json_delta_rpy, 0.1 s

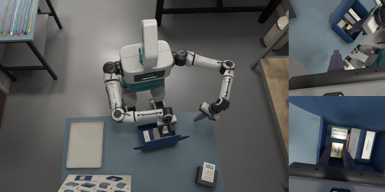R 456 52 60, 17 0 -99, 0 -100 0, 41. L 457 254 171, 0 -43 -91, -64 -70 33, 0. Base. Camera 814 -216 1654, -37 11 -92, 22 98 2

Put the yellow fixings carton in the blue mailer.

{"right": {"position": {"x": -0.1, "y": 0.1, "z": -9.6}, "grip": 0.24}}
